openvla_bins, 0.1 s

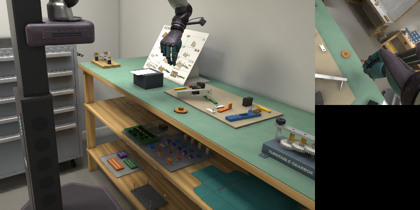R 67 -183 1253, -3 93 36, -47 30 -83, 0, tips 15 43 123, 24 52 125, 6 50 125, -10 40 61, -21 39 55. Base. Camera 1301, 4 -93 -36

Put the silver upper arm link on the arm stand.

140 132 129 129 120 125 52 128 121 129 128 133 128 128 134 128 128 128 128 128 128 129 128 128 128
